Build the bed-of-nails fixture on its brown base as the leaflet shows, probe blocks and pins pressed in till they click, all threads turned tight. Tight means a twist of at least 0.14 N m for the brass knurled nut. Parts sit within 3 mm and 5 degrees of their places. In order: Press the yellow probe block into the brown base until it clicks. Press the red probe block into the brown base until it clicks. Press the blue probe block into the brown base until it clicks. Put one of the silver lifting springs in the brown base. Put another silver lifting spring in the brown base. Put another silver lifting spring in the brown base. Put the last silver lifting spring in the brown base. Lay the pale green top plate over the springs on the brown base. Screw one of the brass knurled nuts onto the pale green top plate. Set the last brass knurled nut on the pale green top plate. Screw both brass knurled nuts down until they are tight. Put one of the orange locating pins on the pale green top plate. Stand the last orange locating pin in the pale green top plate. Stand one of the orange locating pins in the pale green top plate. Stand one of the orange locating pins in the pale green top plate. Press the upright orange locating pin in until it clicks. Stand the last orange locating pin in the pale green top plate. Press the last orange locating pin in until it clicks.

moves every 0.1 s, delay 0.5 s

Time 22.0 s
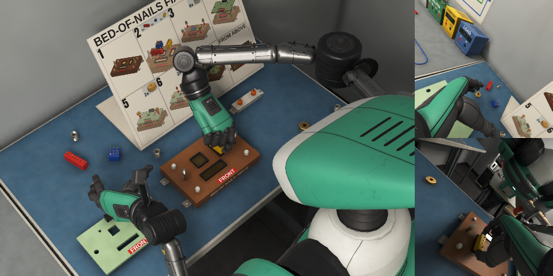C552 R502774462496599490568496427019t514523624i517569625m506545563r490543556l478541551e566723481 L450757430500540592597477510096t515512623i521394624m504394625r487393622l472396602e501789329

R500514501
R500516501
R500517501
R500517501
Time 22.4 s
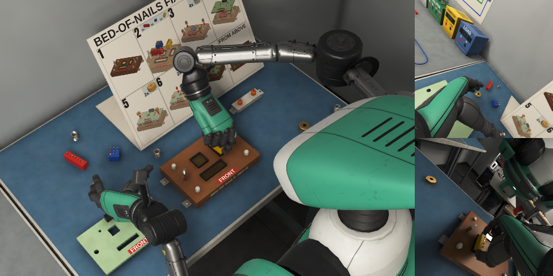C552 R502774462495599490568496427019t514523624i517569625m506545563r490543556l478541551e566722481 L450757430500540592597477510096t515512623i521394624m504394625r487393622l472396602e501789329

hold
R500515501
R500510501
R501505500
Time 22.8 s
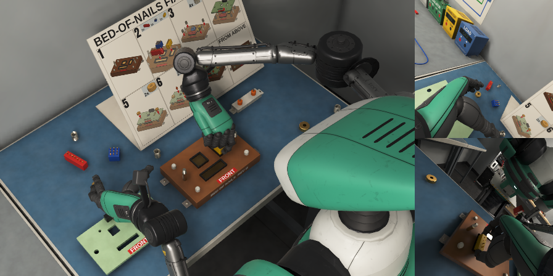C552 R501776462495599490568496426019t515523624i516569625m506545563r490543556l478541551e565723481 L450757429500540592597477510096t515512623i521394624m504394625r487393622l472396602e501789329

R501502500
R501499500
hold
hold
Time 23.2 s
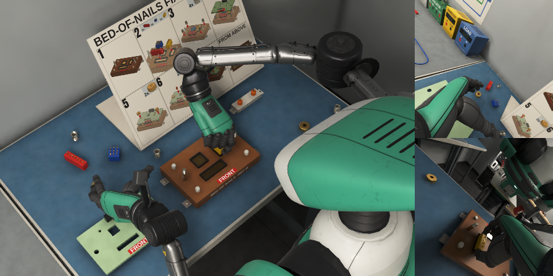C552 R501776462495599490568496426019t515523624i516569625m506545563r490543556l478541551e565723481 L450757429500540592597477510096t515512623i521394624m504394625r487393622l472396602e501789329

hold
hold
R501499500
hold
hold
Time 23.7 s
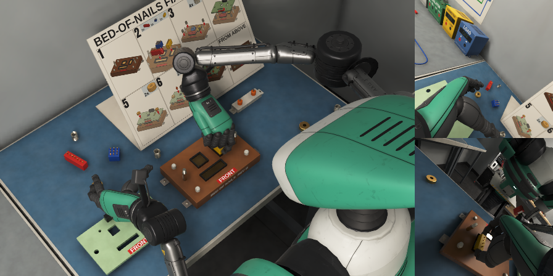C552 R501775462496599490568496427020t516522624i517569625m506545563r490543556l478541551e566723481 L450757430500540592597477510096t515512623i521394624m504394625r487393622l472396602e501789329

Rt501515497i501485496
Rt499500500i500499500
Rt500499500i500501500
R501500500t500499500i500502500
Rt501499500i501502500
Rt501498500i501502500
Rt501492500i500508500m500499504r500498504l500500502
Rt500490500i499511500m500499506r500499503l500499503
Rt499493500m500500506r500498507l501498506
Ri499504500m500500506r500500504
Ri499501500m500500505r500500504l500500503
Rr500500502l500500502
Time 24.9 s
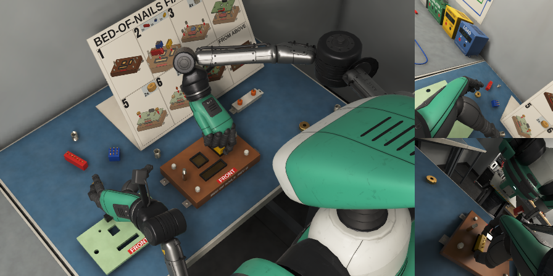C552 R502775462496599490568496427026t516518625i517573626m506545563r490543556l478541551e566723481 L450757430500540592597477510096t515512623i521394624m504394625r487393622l472396602e501789329

Rm500500502r500500502l500500502
hold
R500498500r500499501
R500496500r500499501
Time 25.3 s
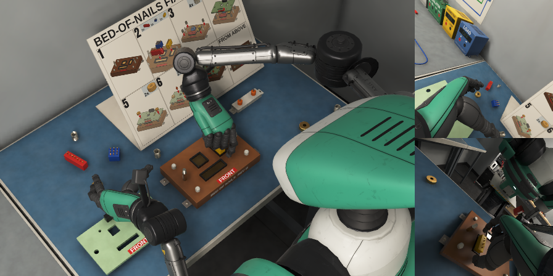C552 R502775462496599490568495427039t515510625i516583626m506544571r490541563l479539557e566723481 L450757430500540592597477510096t515512623i521394624m504394625r487393622l472396602e501789329

R500492500
R500487499
R501485500
R501485500e500491501
R500486500e500490500
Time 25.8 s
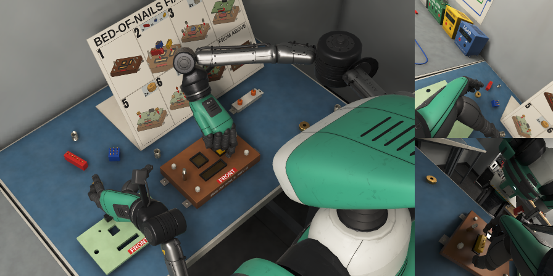C552 R502775462496599490568495427039t515510625i515583626m506544574r490541565l478539559e566723481 L450757430500540592597477510096t515512623i521394624m504394625r487393622l472396602e501789329

R500488500e500490500
R500491500e500492500
hold
R500499500 L500499500
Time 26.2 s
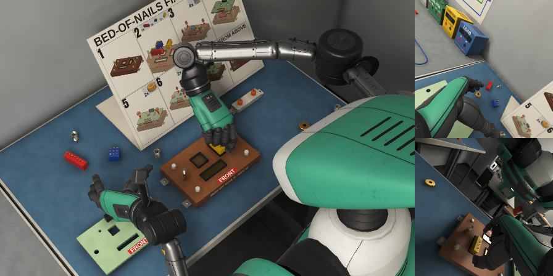C552 R502770462496599490568496427039t515510625i515583626m506544574r490540566l478540559e566720481 L450757430500540592597477510096t515512623i521394624m504394625r487393622l472396602e501789329

hold
hold
R499488500500501500500t500505500i500495500 L500488500
R495477499500502501500t500511500i500489500 L500475500
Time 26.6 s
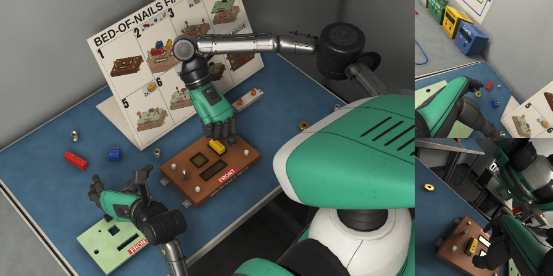C552 R502765462496599490568496427039t515510625i515583626m506544574r490540566l478540559e566717481 L450758430500540592597477510096t515512623i521394624m504394625r487393622l472396602e501789329

R483478499500507503500t500511500i500489500 L500462500
R471488498499513505500t500508500i500495500 L500455499e469487526
R464496497499517507500t500503500i500497500 L498451497e458480523
R462501496499517507500i500496499 L496451493e459477523
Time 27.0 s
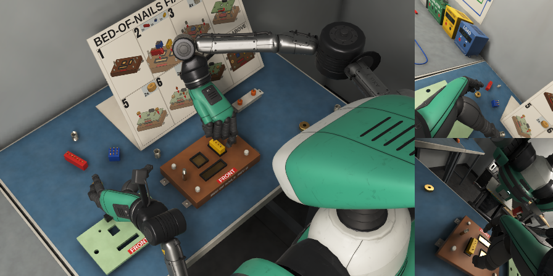C552 R502765462496599490568495426039t515510625i515583626m506544574r490540566l478540559e566717481 L450757430500540592597477510096t515512623i521394624m504394625r487393622l472396602e500789330

R462503497500517507500t501509498i501487497m500500499r500500499l501500499 L495452487e467478525
R462502497500518508500t500501500i499500500m500500501r500500501l501500500 L494453481e472477524
R462503497499518508500m500500501r500500501 L492457475e475477518
R462503496499517508500i499506501 L490461470
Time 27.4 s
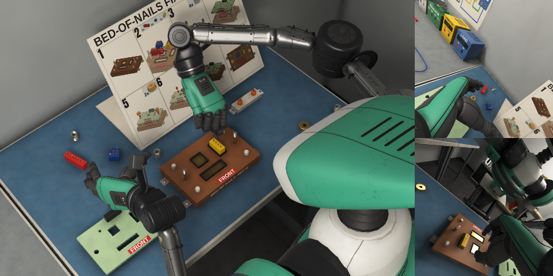C552 R493757462489599491557498418022t515521625i515572626m506544574r490540566l478540559e561715479 L450740430499540592597477511096t515512623i521394624m504394625r487393622l472396602e488783341

R461503496500517508500 L488464466
R461503496500518508500 L487466465e471473493
R462503496500518508500 L488468466e465469472
R462503496500517508500 L489470468e467468463
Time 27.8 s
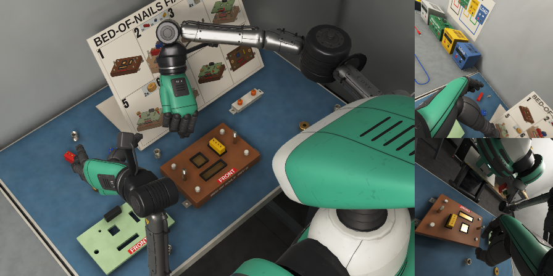C552 R476758461477597494534503406015t515525624i515567625m506544574r490540566l479539559e555716476 L448721423499540592597477511096t515512623i521394624m504394625r487393622l472396602e475774350

R461503496499517508500 L491476474e477474469
R461504496499518508500 L494483481e486483479
R461504497500518508500 L497491491e493491489
R461504497500518508500 Le498497496
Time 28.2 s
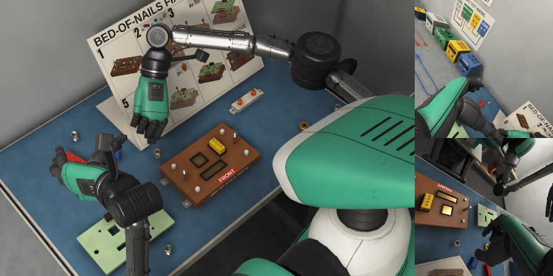C552 R459760460467594501509504400019t515523625i515571625m506544575r490540566l479539559e550717472 L443706409499540592597478510096t515512623i521394624m504394625r487393622l472396602e463762347

R461504496500517508500
R462505496500517508500
R463512496500517507500
R467521497500515507500
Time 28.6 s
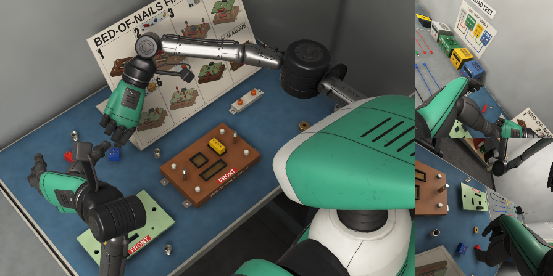C552 R442761458458590510483503401019t515523625i515571625m506544575r490540566l479539559e544718467 L439697399499540591597478511096t515512623i521394624m504394625r487393622l472396602e456754338

R478527498500510505500
R490527499
R497520500
R500512500 L501499500
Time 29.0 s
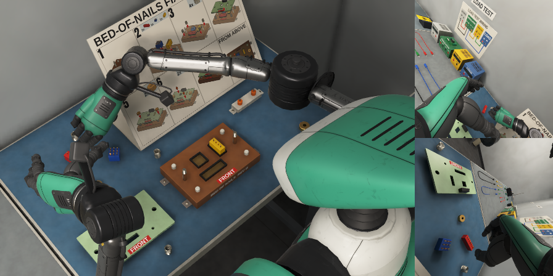C552 R426763457453586521459499409019t515523625i515571625m506544575r490540566l479539559e537720458 L439697399499541591597478511096t515512623i521394624m504394625r487393622l472396602e456754338

R500505500
R500503499
hold
hold
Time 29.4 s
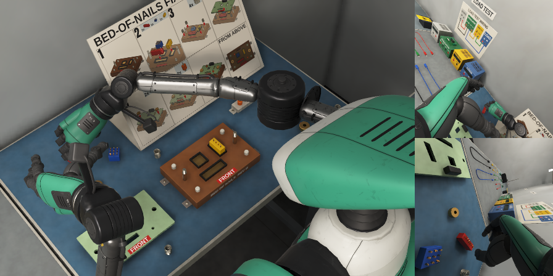C552 R418773457451584526449497414019t515523625i515571625m506544575r490540566l479539559e533726452 L439697399499541591597478511096t515512623i521394624m504394625r487393622l472396602e456754338

R501499501500501500500
hold
hold
hold
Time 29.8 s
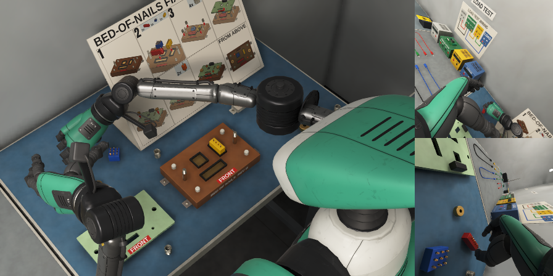C552 R418775457451583526449497414019t515523625i515571625m506544575r490540566l479539559e533727452 L439696399499540591597478511096t515512623i521394624m504394625r487393622l472396602e456754338

R500505501
R500511502500501501500
R500514501e500504500
R501513501500501500500
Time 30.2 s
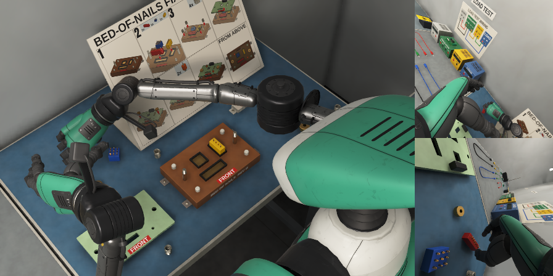C552 R418775457451583526448497415019t515523625i515571625m506544575r490540566l479539559e533727452 L439696399499540591597478511096t515512623i521394624m504394625r487393622l472396602e456754338

R500509501
R500506500
hold
hold
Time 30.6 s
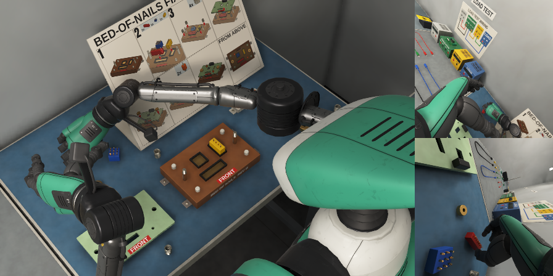C552 R418779457451583527447496415019t515523625i515571625m506544575r490540566l479539559e533728452 L439697399499540591597478511096t515512623i521394624m504394625r487393622l472396602e456754338

hold
Rt500507500i500496500
hold
Rt500507500i500495500
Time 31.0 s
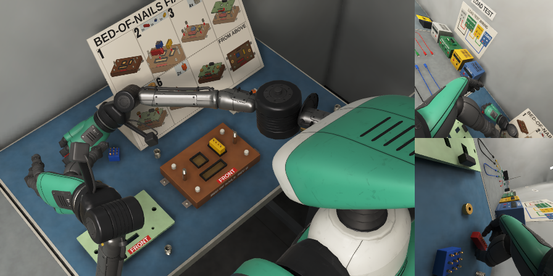C552 R418782457451583527447496415019t515523625i515571625m506544575r490540566l479539559e533729451 L439696399499540591597478511096t515512623i521394624m504394625r487393622l472396602e455754338

Rt500505500i500495500
Rt500505500i500495500
Rt500505500i501495500
Rt500505500i501495500
Rt500503499i500497499
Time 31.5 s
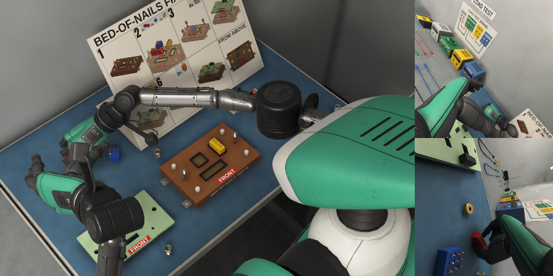C552 R418782458451583527447496415011t515529625i515567625m506544574r490540566l479539559e533729451 L439696399499540591597478511096t515512623i521394624m504394625r487393622l472396602e455754338

Rt501511496i501490496m500500498r500500498l500500499
Rt502518493i503483494m500500497r500500497l500500497
Rt502520492i503481493m500500497
Rm500500497r500500497l500500498
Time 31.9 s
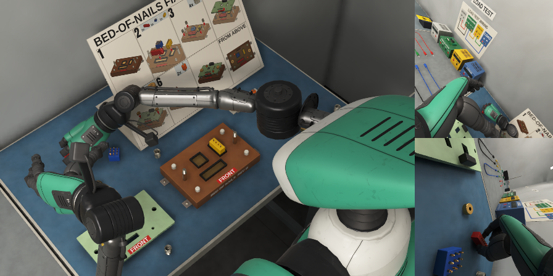C552 R418782458451583527447496415004t515534625i516562626m506544575r490540566l479539559e533729451 L439696399499540591597478511096t515512623i521394624m504394625r487393622l472396602e455754338

Rm500500497r500500497l501500498
Rm500500497r500500497l501501498
Rm500500497r500500497l500501498
R501493500
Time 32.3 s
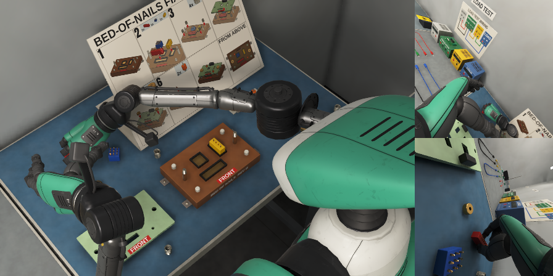C552 R418782458451583527447496415002t516536624i516561625m506544572r490540564l479540557e533729451 L439697399499541591597478511096t515512623i521394624m504394625r487393622l472396602e455754338

R503480500500499500500m500500497r500501497l500500498
R511468500500495500500
R523462498500489500500m500500497l500501498
R533461498500485500500m500500497r499501499
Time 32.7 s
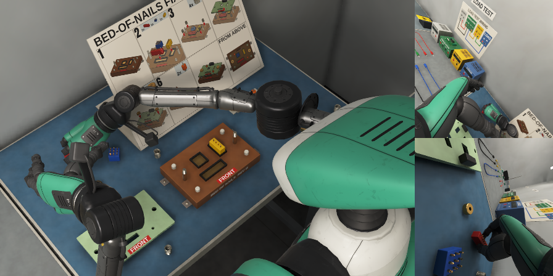C552 R418782458451583527447496415002t516536624i515561625m507544568r490540560l479540554e533729451 L439696399499540591597478511096t515512623i521394624m504394625r487393622l472396602e455754338

R540462497500482500500e531485534
R542464497500480500500e530486528
R543465496500480500500t501518493m500501499r500501499
R542466496499480500500
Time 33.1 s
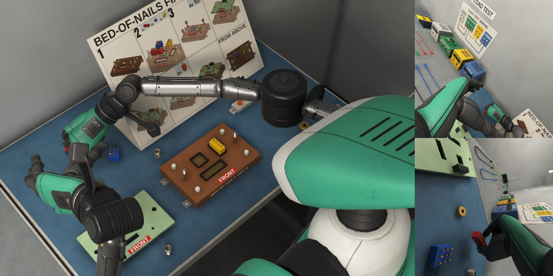C552 R422771457450583524453497412002t516536624i515561625m507544565r491541557l479541552e538725460 L439697399499540591597478511096t515512623i521394624m504394625r487393622l472396602e455754338

R542469496499480499500
R542476497500480499500
R542484497500480499500e519496511
R542495497499480499500e518500510
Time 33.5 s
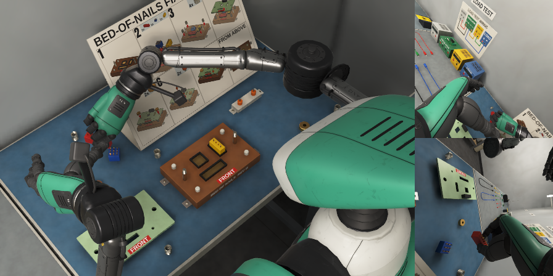C552 R439756455445583510479497402002t516536624i515561625m507545563r490542557l478542551e551719473 L439696399499540591597478510096t515512623i521394624m504394625r487393622l472396602e456754338

R541504496499480499500e518505509
R541514496500480499500
R541521497500480499500
R541525497499480499500
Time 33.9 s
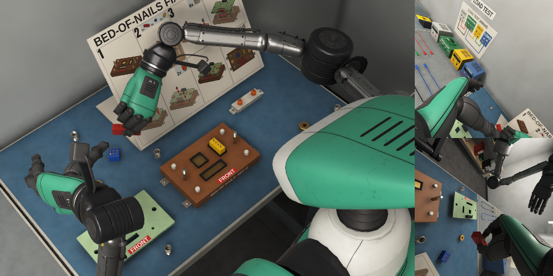C552 R457746453445583494507497400002t515536624i515561625m507545562r490542556l478542551e561717479 L439696399499540591597478510096t515512623i521394624m504394625r487393622l472396602e456754338

R541527496499480499500
R541527496500480500500e517509505
R540527496500480500500
R534528497500483499500
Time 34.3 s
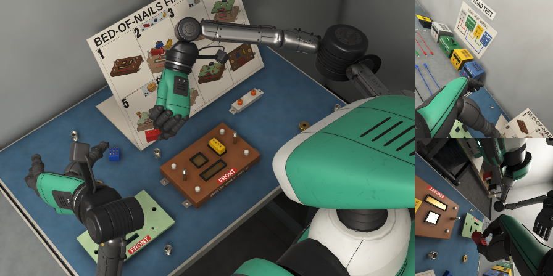C552 R475750451449583478535497406002t515536624i515561625m507545562r490542556l478542551e569721482 L439697399499540591597478511096t515512623i521394624m504394625r487393622l472396602e455754338

R524529497500488499500
R514524498500493499500
R506516499
R501509500
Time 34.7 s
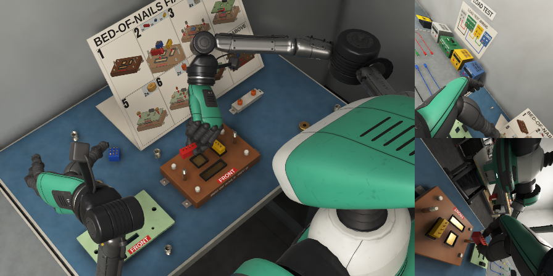C552 R492761449457583465560497420002t515536624i515561625m507545562r490542556l478542551e577726485 L439696399499540591597478511096t515512623i521394624m504394625r487393622l472396602e455754338

R500504500500499500500
R500501500
R500500500
hold
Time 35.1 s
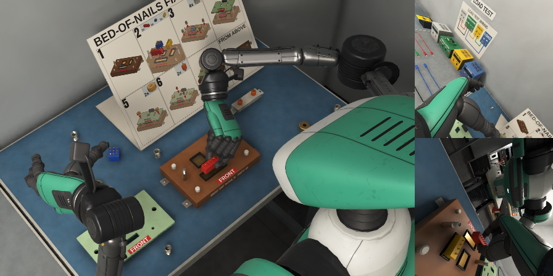C552 R500771448463583460569496428002t515536624i515561625m507545562r490542556l478542551e580730485 L439696399499541591597478511096t515512623i521394624m504394625r487393622l472396602e455754338

hold
hold
hold
R499501500499501499500t503524490i505475489
R499502500498502498500t503525489i505474488
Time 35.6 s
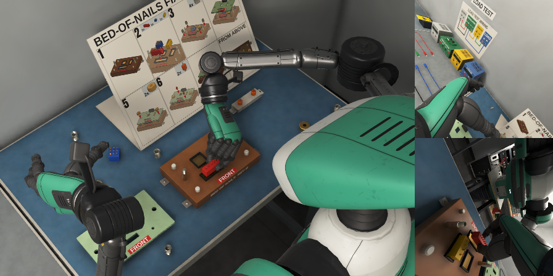C552 R500773448463583459570496428002t515536624i515561625m507545562r490542556l478542551e580731484 L439696399499540591597478511096t515512623i521394624m504394625r487393622l472396602e455754338

R499503500t503526489i505473488
R500504500
R500504500
R500503500
R500503500
R500504501
R500506501
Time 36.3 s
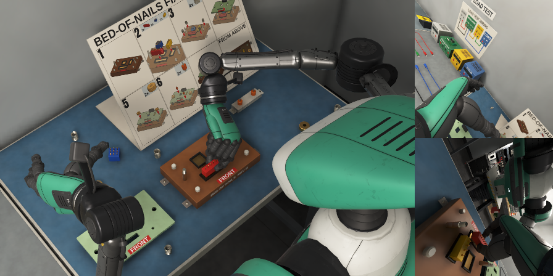C552 R499774448464583458568493427002t515536624i516561625m507545562r490542556l478542551e579732484 L439696399499541591597478511096t515512623i521394624m504394625r487393622l472396602e455754338

R500507501
R500509501t505525489
R500510502e499499500
R500511502
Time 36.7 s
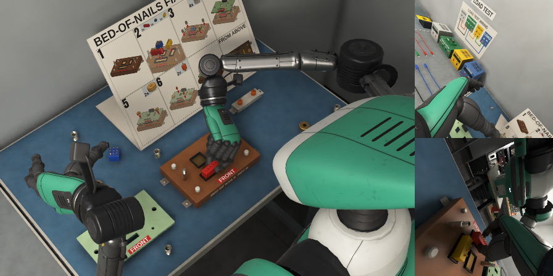C552 R499775448463583458568493427002t515536624i516561625m507545562r490542556l478542551e579732484 L439696399499540591597478511096t515512623i521394624m504394625r487393622l472396602e455754338

R500512502t504526489i505473488
R500514502
R500515502 L498500502500500499500
R500515501
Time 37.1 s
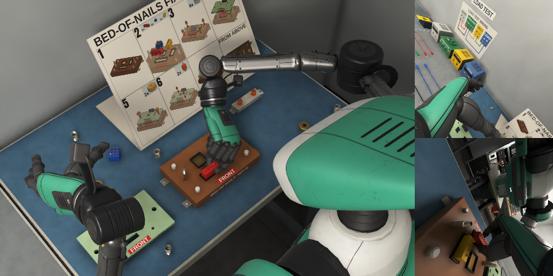C552 R499775448463583458568493427002t514537624i516561625m507545562r490542556l478542551e579732484 L439696399499540591597478511096t515512623i521394624m504394625r487393622l472396602e455754338

R500513501
R500508500
R500503499
R500500499
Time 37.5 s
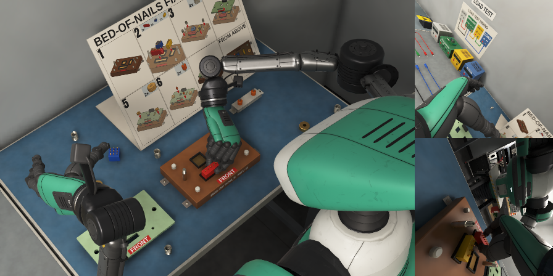C552 R499776448463583458568493427001t512538623i515562625m507545562r490542556l478542551e579732484 L440696399499540592597478511096t515512623i521394624m504394625r487393622l472396602e456754338

R500497499 L500500501
hold
hold
hold
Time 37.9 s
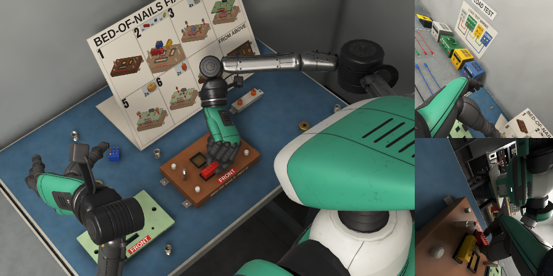C552 R499776448463583458568493427001t512538623i515562625m507545562r490542556l478542551e579732484 L439696399500540592597477511096t515512623i521394624m504394625r487393622l472396602e455754338

hold
hold
Rt501513495i502486495
Rt499500500i500499500
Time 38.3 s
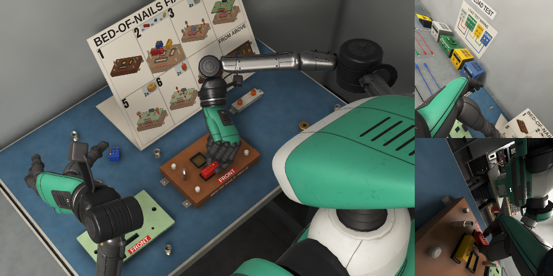C552 R499776448464583459568493427002t514537624i515562625m507545562r490542556l478542551e579732484 L439696399500540591597477511096t515512623i521394624m504394625r487393622l472396602e455754338

Rt500499500i500501500
Rt500499500i500501500
Rt500499500i500502500
Rt500498500i500502500
Rt501489500i500508500m500499504r500500503l500499501
Rt501484500i500512500m500499506r500499504l500498505
Ri500509500m500500506r500497504l500499504
Rt501491501i500504500m499500506r500499505l500499502
Rt501491501m499500505r500499505l501500502
Rt501490501m500499504r500500504
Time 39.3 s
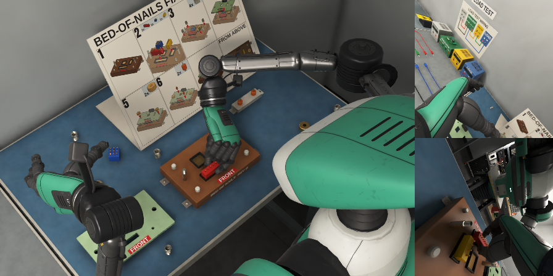C552 R499775448464583458568493427010t514531624i515567626m507545563r490542557l478541552e579732484 L439696399500540592597477511096t515512623i521394624m504394625r487393622l472396602e455754338

Rt501489501m500500502
Rm500500502r500500501l500500502
Rt502488501m500500501r500500501
Rt502487501
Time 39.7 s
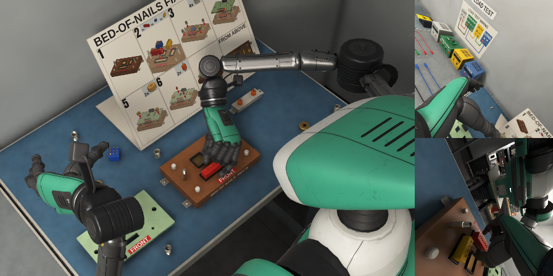C552 R499775447464583458568493427021t514524624i515576626m506544571r490540563l478540556e579732484 L439696399500540592597477511096t515512623i521394624m504394625r487393622l472396602e455754338

R499500502t502486501l500500501
R499497502t502485501
R499492501t500498500
R500487500t499506500l501499501
R500483499500501500500t499508500
R499479500500504499500
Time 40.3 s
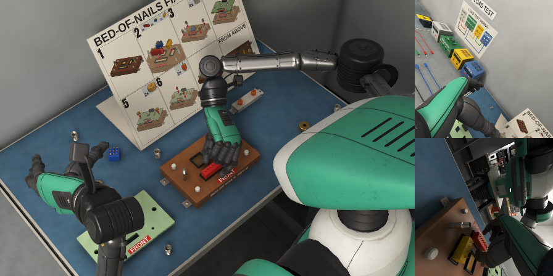C552 R499775447464583458568493427024t515520624i515576626m506544574r490540566l478540559e579732484 L439696399500540592597477511096t515512623i521394624m504394625r487393622l472396602e455754338

R497483501500509498500
R494491503499514498500e509493503
R493498504499517498500
R492500503499519498500
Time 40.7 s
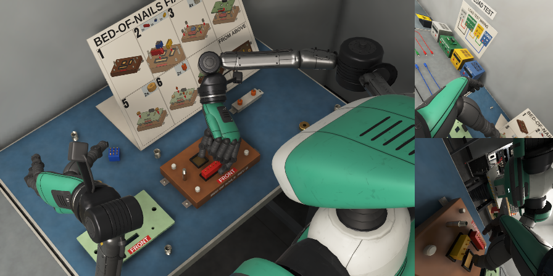C552 R499771448464583459568493427031t515514625i515576626m506544574r490540566l479539560e579730484 L439697399500540591597477511096t515512623i521394624m504394625r487393622l472396602e455754338

R492501503499519498500
R493501503499519497500
R493501503499519497500
R492500503499519498500
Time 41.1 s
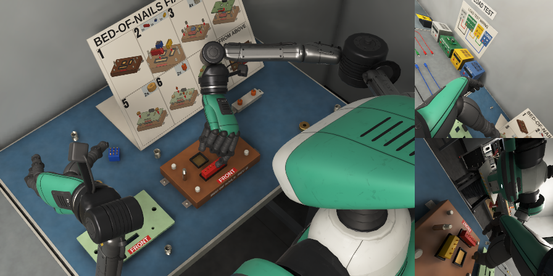C552 R497766449460584464556492417028t515517625i515576626m506544574r490540566l479539560e582727485 L439697399500540592597477511096t515512623i521394624m504394625r487393622l472396602e455754338

R492500504499519498500
R492500503499519498500e511495501
R491500503499519498500e510494501
R491500503499519498500e509495501
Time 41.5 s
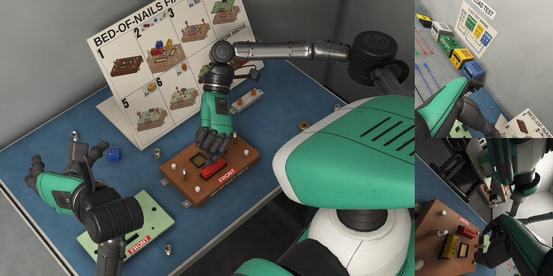C552 R493766451455586476530489405028t515517625i515576626m506544574r490540566l479539560e587728486 L439696399500540592597477511096t515512623i521394624m504394625r487393622l472396602e455754338

R491501503499519497500e507496501
R490500503499519497500e505495501
R488499503499519498500e503493501
R486500502499519498500
